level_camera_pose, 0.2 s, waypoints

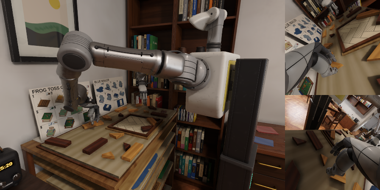R 21 342 1285, 0 100 -4, 6 -4 -100, 54, tips 13 16 134, 26 86 136, 7 86 135, -11 43 71. L -294 363 873, 0 100 2, -24 2 -97, 19, tips 16 -33 134, 26 -67 136, 7 -69 135, -11 -46 60. Base. Camera 449, 0 22 98, 100 -1 0
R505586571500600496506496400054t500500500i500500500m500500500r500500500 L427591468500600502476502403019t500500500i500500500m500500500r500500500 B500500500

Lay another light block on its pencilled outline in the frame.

Rm500501500 L441591477499600504508504400005t501488497i499507498m500506498
